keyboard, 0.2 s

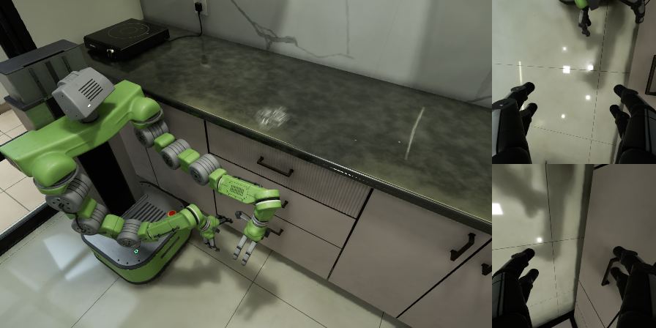R -115 1129 669, 38 89 23, 42 -39 82, 120, tips 18 -68 147, 18 68 146, -18 68 147, -18 -68 146. L 11 968 521, -23 97 -11, 49 21 85, 121, tips 18 69 146, 18 -68 147, -18 -69 147, -18 69 147. Camera 1515, 0 71 70, 100 0 0

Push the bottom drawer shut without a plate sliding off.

esc
